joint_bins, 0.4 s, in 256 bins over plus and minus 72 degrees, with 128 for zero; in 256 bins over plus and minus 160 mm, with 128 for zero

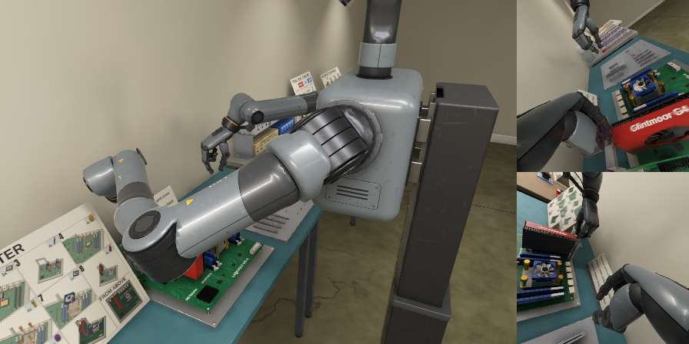R joints 27 71 -39 124 63 -52 12, 534 -185 209, 0 0 -100, 74 67 0, 7, tips 16 30 124, 25 63 125, 6 44 74, -13 40 67. L joints 45 47 -47 92 86 -62 -40, 591 108 150, 0 0 -100, -20 98 0, 1, tips 20 -38 123, 24 -58 125, 6 -52 123, -13 -42 57. Torso joints 778. Base. Camera -33 741 702, 37 -83 -43, -91 -41 0

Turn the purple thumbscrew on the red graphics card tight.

128 128 128 128 128 128 128 20 128 128 128 128 128 128 128 128 128 128 128 128 132 125 128 121 135 120 111 0 128 123 126 128 130 127 128 129 127 128 127 127 128 128 128 128
